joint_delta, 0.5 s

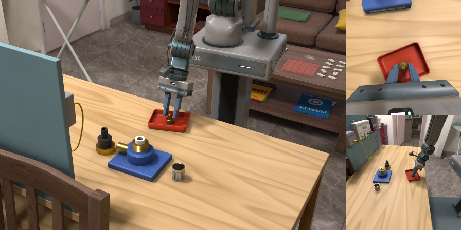R joints -2 40 -8 135 -17 -14 18, 476 -39 39, 33 -3 -94, -9 -100 1, 27. Torso joints 557. Base. Camera 1674 485 787, -80 -34 -50, -40 92 1

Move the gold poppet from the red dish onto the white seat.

R499501500500501499500483 B500500500
